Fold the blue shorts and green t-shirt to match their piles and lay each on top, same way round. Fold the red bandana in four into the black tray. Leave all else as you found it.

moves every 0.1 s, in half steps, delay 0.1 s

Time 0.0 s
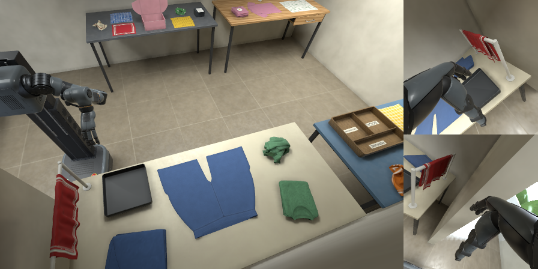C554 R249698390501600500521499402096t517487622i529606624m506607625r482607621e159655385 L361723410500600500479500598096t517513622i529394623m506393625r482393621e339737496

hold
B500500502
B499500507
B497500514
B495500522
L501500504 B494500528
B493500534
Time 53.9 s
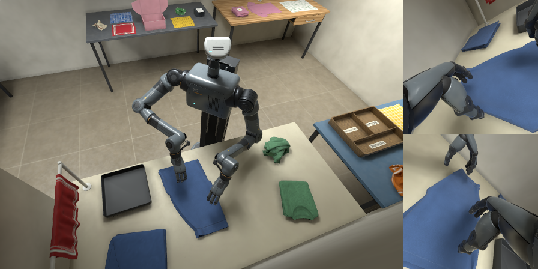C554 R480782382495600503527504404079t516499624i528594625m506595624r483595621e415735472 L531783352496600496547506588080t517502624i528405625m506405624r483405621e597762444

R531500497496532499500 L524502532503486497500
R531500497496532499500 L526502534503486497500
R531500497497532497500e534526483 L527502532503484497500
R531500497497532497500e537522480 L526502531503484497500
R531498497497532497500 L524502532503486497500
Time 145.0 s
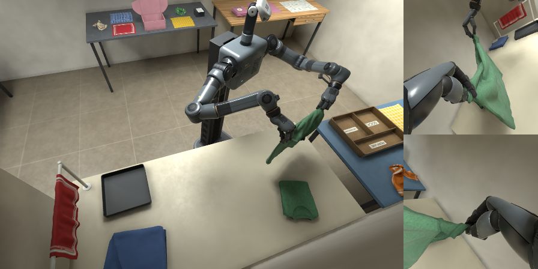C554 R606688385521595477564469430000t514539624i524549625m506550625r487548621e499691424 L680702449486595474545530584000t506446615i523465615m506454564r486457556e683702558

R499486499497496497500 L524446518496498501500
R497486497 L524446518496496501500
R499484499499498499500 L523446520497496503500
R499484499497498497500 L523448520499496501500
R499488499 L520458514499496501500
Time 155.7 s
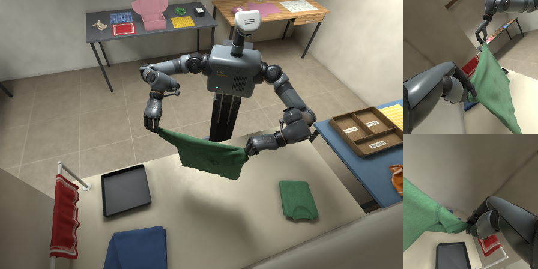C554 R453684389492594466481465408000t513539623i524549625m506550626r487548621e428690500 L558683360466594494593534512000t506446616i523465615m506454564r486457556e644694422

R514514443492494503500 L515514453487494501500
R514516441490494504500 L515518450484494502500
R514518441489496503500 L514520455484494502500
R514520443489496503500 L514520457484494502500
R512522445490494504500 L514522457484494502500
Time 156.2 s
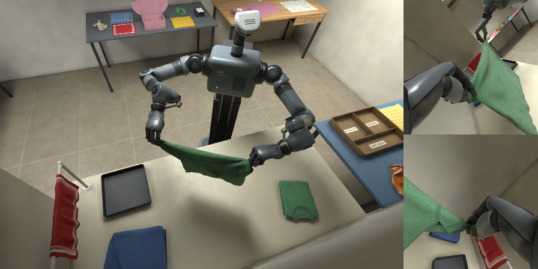C554 R457688373491591459485458411000t513539623i524549625m506550626r487547621e431694489 L562688347465592481592537512000t506447616i523465615m506454564r486457556e643696422

R511526446490494504500 L512524456484492502500
R512528448490494501500 L511526458484492502500
R512528448490494501500 L511528458486494500500
R511530449489494503500 L511530458486494500500i499512491
R508530452489494503500 L510530459484494502500
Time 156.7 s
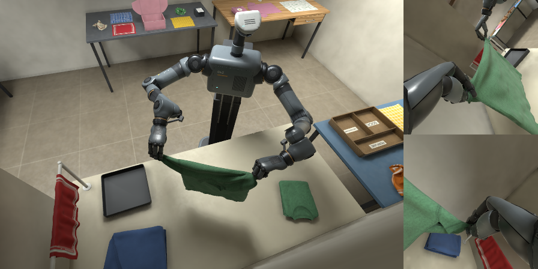C554 R460695358491586451492450414000t513539623i524549625m506551626r487547621e436701480 L566695335466588466591540513000t506447616i523465615m506454564r486457556e641700422

R510530453490496504500 L510532459484494502500
R510530453490496504500 L510530459484494502500
R508534455489496503500 L510534459483494503500
R507538453487498501500 L510538456480496503500
R508542449486500503500 L510542453479500504500
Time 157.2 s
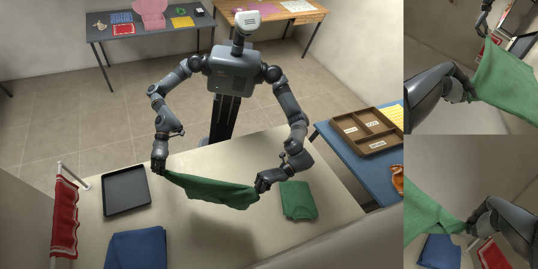C554 R462704344490581442497442419000t513539623i524549625m506551626r487547621e443709473 L569704322467581452589543511000t506447616i523465615m506454564r486457556e638704423

R508544449486500503500 L508544452477500506500
R507546453486500503500 L505548455476500504500
R505548463486500503500 L504550462476500504500
R504548476486500503500 L504548473479500504500
R501548490 L501546490
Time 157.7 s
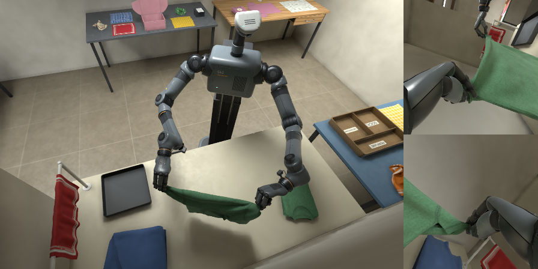C554 R464717331488573433499432426000t513539623i524549625m506551626r487547621e456720467 L570718309463567436587549501000t506447616i523465615m506454564r486457556e631710423

R503546503499500499500 L501544504
R503544514501500499500 L503546514501498499500
R504544521504500499500e500514520 L506544520504498499500
R504542527506500500500 L506544528507500499500
R504542533506500500500 L506544534507500499500
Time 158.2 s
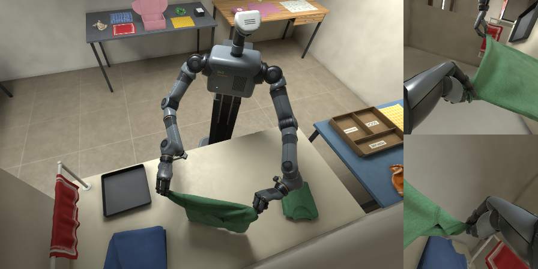C554 R465730333488574433499433426000t513539623i524549625m506551626r487547621e459725472 L571730312464567435587549502000t506447616i523465615m506454564r486457556e631715427

R507546538506500497500 L507544538507500499500
R510544544506500497500 L509544542508502500500e526518531
R512544548506500500500 L510544547508502500500
R510544549506500500500 L512544551507500499500
R510546552506500497500 L510544552508500497500
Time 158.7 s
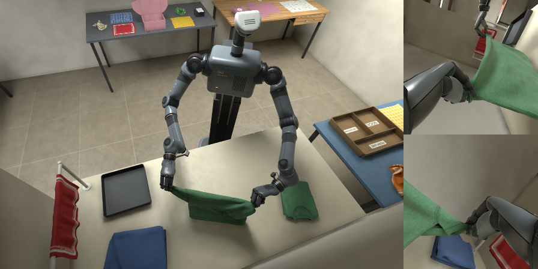C554 R467743345489577437498437423000t513539623i524549625m506551626r487547621e460731483 L573743323464572440588548505000t506447616i523465615m506454564r486457556e638722437

R510546552506500497500 L510544552507500499500
R510544552506498500500 L512544554507500499500
R512544554506498500500 L512544554507500499500
R510544552507500499500 L510544552507500499500
R510544549506500497500 L510544549507502499500
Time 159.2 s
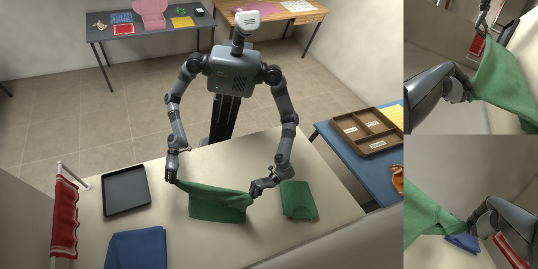C554 R470756360490580441498441419000t513539623i524549625m506551626r487547621e462736497 L576756338466576445589546508000t506447616i523465615m506454564r486457556e644727449

R510544547506500497500 L510542547507502499500
R509544545507500499500e506506540 L509542545510500499500
R509544542507500499500e502502535 L509544542510500499500
R509544542507500499500e506502534 L507542541510500499500
R507544541508500500500e509504531 L507542541511500497500
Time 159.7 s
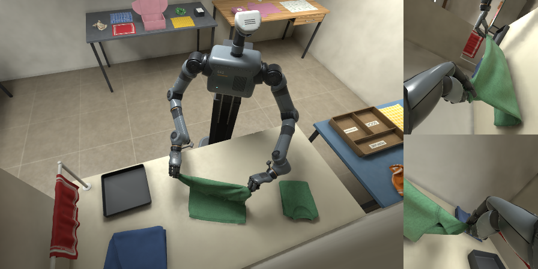C554 R473768373492584446496446416000t513539623i524549625m506551626r487547621e464738508 L579768351467581452589543512000t506447616i523465615m506454564r486457556e647729458

R509544540510500499500 L510542541511500497500
R510544541508500497500 L510542541511500497500
R509544542508500497500 L507542541511502497500
R509544542508500497500 L507542541511502497500
R509542542508500500500 L509542542511500497500
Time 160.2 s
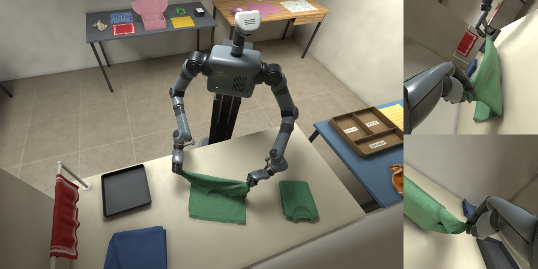C554 R475781385493588453495453412000t513539623i524549625m506551626r487547621e468739517 L581780363469587461591540516000t506446616i523465615m506454564r486457556e649730464

R509542542508500500500 L509540542510500499500
R509540542508500497500 L509538542511500500500
R509540545508500497500 L510536544513500499500
R509538545508500497500 L509536545511500497500
R509536545510500499500 L507534547511500497500
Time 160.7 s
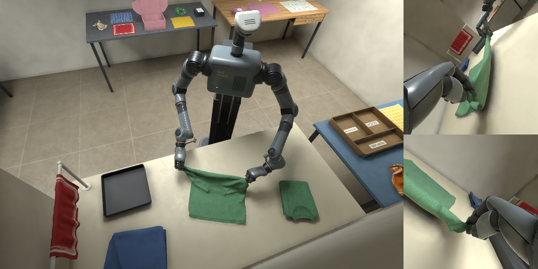C554 R478792397494592461495460408000t513539623i524549625m506551626r487547621e471739525 L584791375470591471591536520000t506446616i523465615m506454564r486457556e651731471

R510534547513500499500 L510530547513500496500
R510532549514500497500 L512528548514500497500
R509530548514500497500 L510526547514500497500
R507524538511500497500e483486514 L507520538511500497500
R504516527508500497500 L506514528507502499500
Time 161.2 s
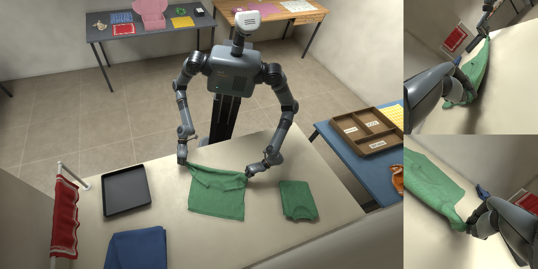C554 R481802410496596471494471404000t513540623i524549625m506551626r487547621e470736531 L587799388473595482592531524000t506446616i523465615m506454564r486457556e654730477

R503508514 L503508514
L500502503503500500500
hold
hold
hold
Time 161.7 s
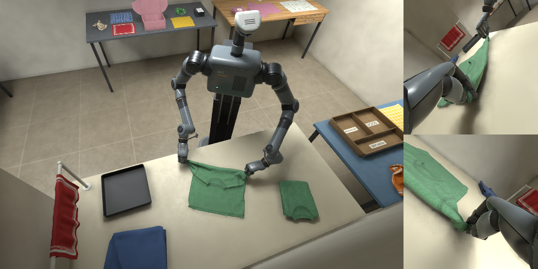C554 R481803413497597474494474404000t513540623i524549625m506551626r487547621e469735532 L587801391473595485592530525000t506446616i523465615m506454564r486457556e654730478

R499500499t509539478i498476487 L503506497t512482490i499511491
R497498497t507526488i499488494m500495495r499508501 L506510494t509493497i500498501m500501501r500501502
R493494499t504497498i501513501m500514499r498521502 L514502494t507521507i503469510m500502506r500501505
R487488501t503476500i503529501m500523499r497532501 L524492493t509545509i504454511m500502509r500502509
R483484503t503471501i503528500m500527500r498522499 L528488494t507548508i505446509r500501508
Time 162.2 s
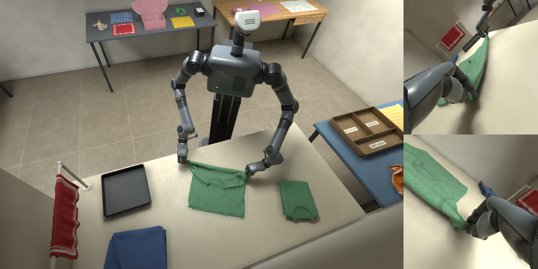C554 R480802412497597474494474404000t515540622i524555625m506557625r486560622e467734532 L590802390473595485592530525000t506452617i523456619m506455567r487458559e654729477

R484482502t501473501i502522498m500519499r499511498 L525484494t509543501i504459500m500500505
R490482499t501489500i501508499m500509499r499505499 L520482494t505518499i502484498m500500503r500500503
R493482499 L516480493t503505499i500498499
R497482497t500501500 L511476491
R500482497i500499500 L511474491i500503501
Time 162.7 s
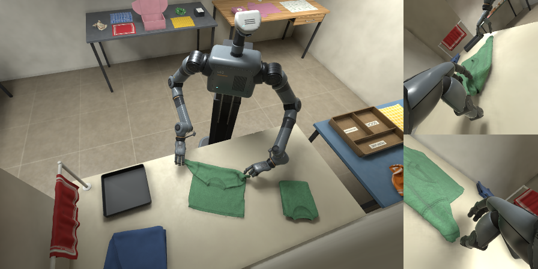C554 R477797413497596474494474404051t517513623i527581625m506580625r485579621e462731532 L595796388473595485592530525049t517498623i528409624m506456575r487459567e657727477

R501478496 L510474493
R501478496 L508472494
R501480493 L507470493
R503480491 L504472493
R503480491503500500500 L503472494501496499500e514484497
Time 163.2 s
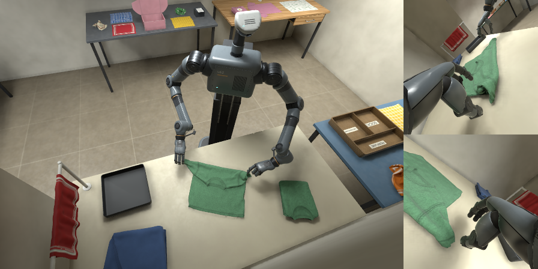C554 R477791411497596474494474404050t517513623i527580625m506580625r484580621e460730531 L598789386473595485592530525047t517497623i527411625m506456575r487459567e660724477

R503480491506502500500 L503474494503492497500
R506480489506504500500 L500476494506486494500
R510480487507504499500 L496474493508480491500
R513482487510504499500 L493474493508480491500
R514482486510506499500 L490476493508480491500
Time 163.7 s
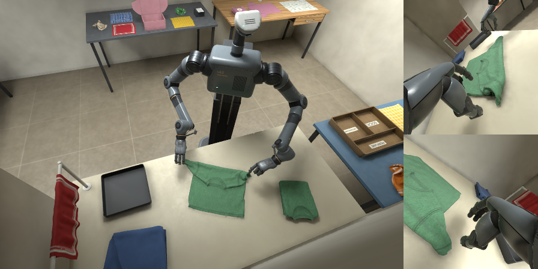C554 R479786408498598479491479403050t517513623i527580625m506580625r484580621e456729526 L598781384480597487590523537047t517497623i527411625m506456575r487459567e664720476

R517482486510506499500 L487478493508480491500
R521480484510504499500 L486476492510480493500
R523480483508506500500 L484476493510478493500
R523482480508506500500 L484478493507480493500
R518486484507504499500e498506467 L487484493506484494500
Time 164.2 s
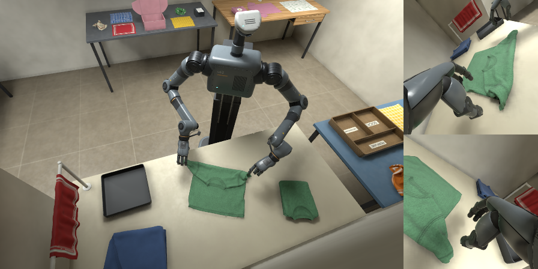C554 R485781404498599488485488402050t517513623i527580625m506580625r484580621e457732517 L594775383490599492582513556047t517497623i527411625m506456575r487459567e662721475

R513490490506502500500 L490488496504488496500
R507494496
hold
L500500500
hold
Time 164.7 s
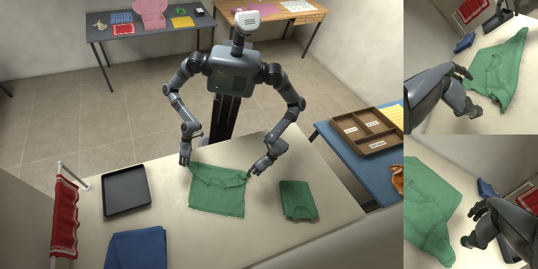C554 R487779402498600492484491402050t517513623i527580625m506580625r484580621e456732513 L593773382493600494578509562047t517497623i527411625m506456575r487459567e661723475

hold
Lt500502501i500498500m500500504
Lt500507501i501492500m500498520r500501513
Lt500512500i501487499m500478541r500492537
Lt500513498i501486498m500445544r497456553
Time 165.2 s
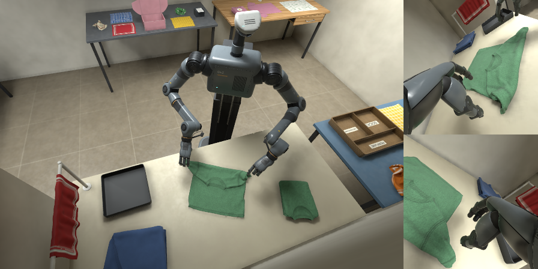C554 R487779402498600491484491402050t517513623i527580625m506580625r484580621e456732514 L593773382493600494578509562058t516503624i528403625m506454596r487461581e661723475

Lt500509498m500446529r495439542
Lm500461509r496447518
Lm500480500r498475501
Li500499500r499486498
hold
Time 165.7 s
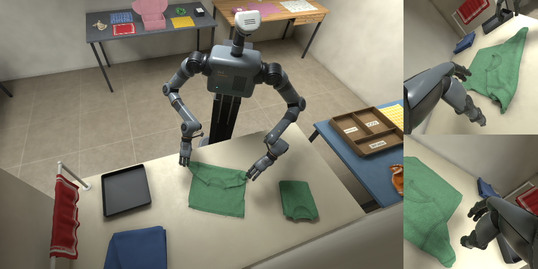C554 R487779402498600491484491402050t517513623i527580625m506580625r484580621e456732514 L593773382493600494578509562096t516512622i529394623m506394625r483400622e661723475

Rt500499500i500501500m500501500r500501500 L499500499500498500500t501498501i499508502m500504500r500501499
R506502494501500499500 L489504497501492499500t500493502i499512502m500510500r501510499
R513502487501502499500 L476508493501486499500t500489502i499512501m500512500
R521504481501502499500 L466514489501476499500t500487501i499511500m500512500r501510500
R525508477503502500500 L459520488503470497500i499510499m500512500r501512500
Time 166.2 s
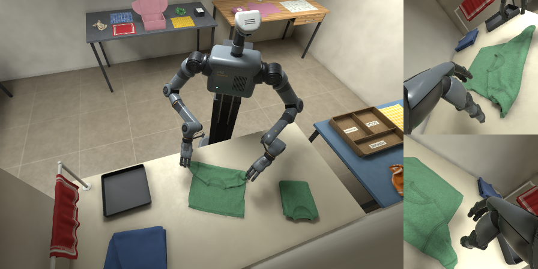C554 R490780400499600492483492402052t517513623i527581625m506581625r484581621e458734510 L588775380494600495570508571080t517503625i528408625m506405625r483405621e655728475

R527512479503502500500 L455520486503468497500i499510500m500512500r501512500
R530514479501502499500 L455522486503468497500t500495499i500504500m500510500r500505500
R530516479501502499500 L456526490501468499500t500491499i500505500m500505500r500505500
R528518480503502500500 L459528490501468499500t500497500i500503500m500501500
R528520480503502500500 L462528490503468497500t501485499i499511499m500504499
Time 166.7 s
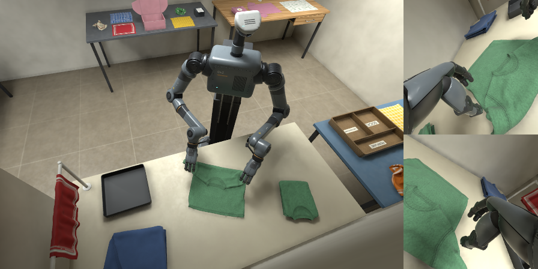C554 R498784394499600495481495402052t517513623i527581625m506581625r484581621e464738502 L577782377497600497545504589057t517491624i527418625m506418625r484418621e637740475

R530522479501502499500 L462530490501470499500t500499500i500501500m500501500
R534526477501502499500 L462532490499478499500t500494500i500503500m500503500
R535530479 L462536493499484499500t499502500i500496500m500499500
R535534479 L465540493500486500500
R534540480 L469542495500488500500
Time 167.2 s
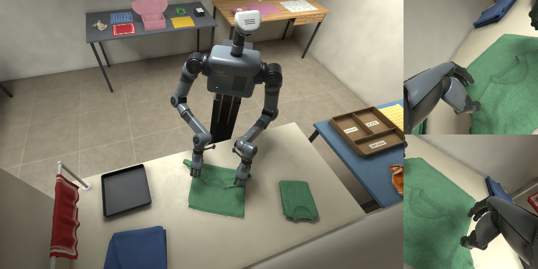C554 R507792388500600497479497402052t517513623i527581625m506581625r484581621e472741495 L567792375499600497526503597050t517487624i527420625m506420624r484419621e622745475

R524542487e518502482 L477544497500490500500t500501500
R514542494 L486546500500492500500e489500494
R507536499 L493538501e501500493
R503526500 L499526501e500500497
R500514500 L500512500e499500501
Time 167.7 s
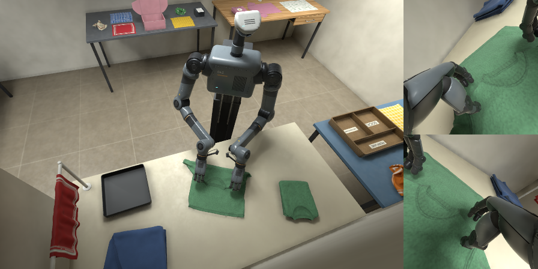C554 R511803386500600497479497402052t517513623i527581625m506581625r484581621e476741492 L563803374500600497520503598052t517487624i527419624m506419624r484419621e618745473

L500504500
hold
hold
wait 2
R501502501 L500502500
hold
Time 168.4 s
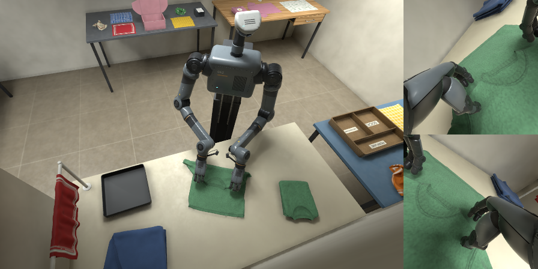C554 R511803386500600497479497402052t517513623i527581625m506581625r484581621e476742492 L563804374499600497520503598052t517487624i527419624m506419624r484419621e618745473

R500502500
L500500500
R500500500
hold
R500502500 L500502500
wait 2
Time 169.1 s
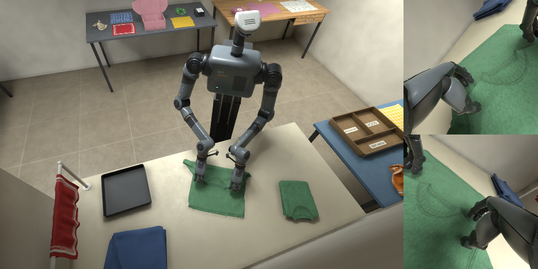C554 R511804386500600497479497402052t517513623i527581625m506581625r484581621e477742492 L563804374499600497520503598052t517487624i527419624m506419624r484419621e618745473

R500500500 L500500500
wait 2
R500502500 L500502500
R500504500 L500504500
R500504500 L500504500
R500506500 L500504500
L500504500
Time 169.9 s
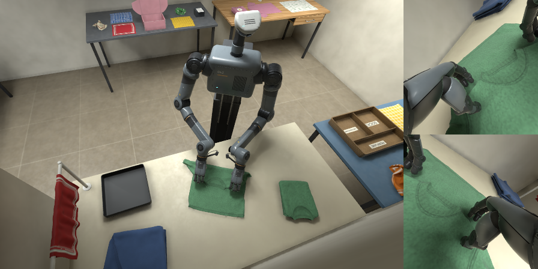C554 R511805386500600497479497402052t517513623i527581625m506581625r484581621e477742491 L563805374499600497520503598052t517487624i527420624m506419624r484419621e617745473

R500502500
L500502500
hold
R500502500
hold
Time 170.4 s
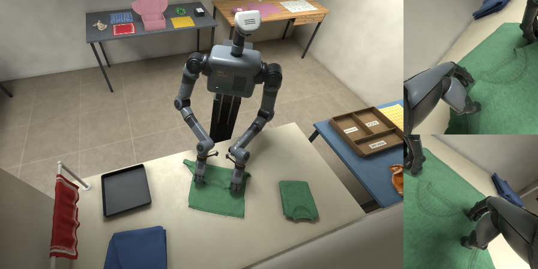C554 R511805386500600497479497402052t517513623i527581625m506581625r484581621e477742491 L563805374499600497520503598052t517487624i527419624m506419624r484419621e617745473

L500502500
R501500501
R501502501
R500502500
hold
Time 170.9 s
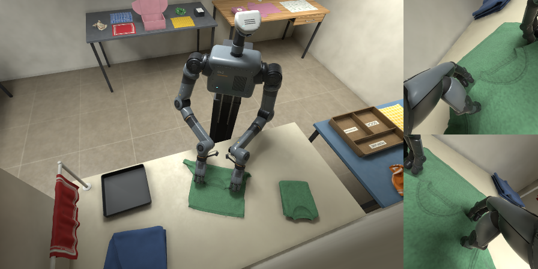C554 R511806386500600497479497402052t517513623i527581625m506581625r484581621e477742491 L563806374499600497520503598052t517487624i527419624m506419624r484419621e617745473

L500502500
hold
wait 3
Rt500502500i500498500m500498500r500498500 Lt500498500i500502500m500502500r500502500
R500502503t500505500m500499500r500495500 L500502503t500495500m500501500r501506500
R501502504t500502500m500498500r500498500 L500502506t500498500m500502500r500502500
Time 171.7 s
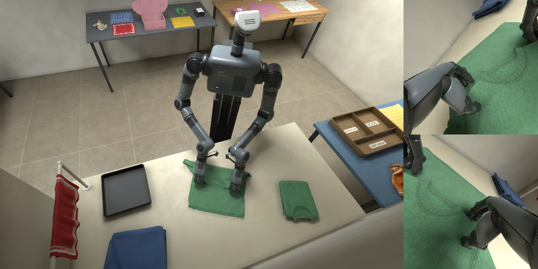C554 R511806386500600497479497402050t517513623i527580625m506580625r484580621e477742492 L563806374499600497520503598050t517487624i527420624m506420624r484420621e617745473

R500500506t500504500i500498500r500495500 L501500507t500496500i500502500r500505500
R500500506t501516498i499491499m500495499 Lt501487498i499508499m500504499r500504500
R501500504t502531492i499482497m500490498r500496500 L501500504t500496500i500505500m500504500r500503500
R501500504t504539486i498477494m500486497r500496500 L501500504t500497500i500504500m500504500r500504500
R503500506t503530488i498481495m500487497r501494500 L503500506i500502501m500504501
